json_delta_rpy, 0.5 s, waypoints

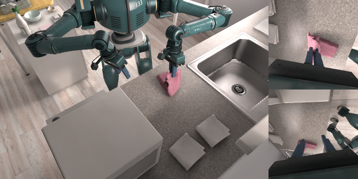R 420 -87 154, 7 35 -94, -82 -52 -25, 56. L 441 155 112, 24 1 -97, -94 -26 -23, 6. Base. Camera 1049 -164 848, -60 12 -79, 22 98 -2

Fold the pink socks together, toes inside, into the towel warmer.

{"right": {"position": {"x": -0.3, "y": 0.3, "z": -0.4}}, "left": {"position": {"x": -49.8, "y": -4.0, "z": -43.7}, "rotation": {"roll": 5.7, "pitch": -10.5, "yaw": -17.7}, "grip": 0.05}}
